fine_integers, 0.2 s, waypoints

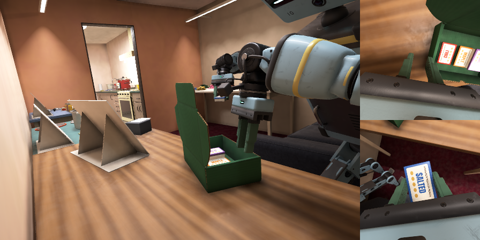R 346 -425 192, 30 39 -87, 78 -62 -1, 54. L 515 136 135, 21 1 -98, 1 -100 0, 30. Base. Camera 748 593 321, -16 -97 -21, -98 19 -11
34631,-42538,19202,-25526,-12335,-6675,5405,51485,13645,13529,-31199,-185,-3273,3009,0,0,0

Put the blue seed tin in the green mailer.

36413,-37874,18278,-24967,-13159,-6525,4409,51620,13599,13568,-31173,-179,-3311,3009,5,6,-1
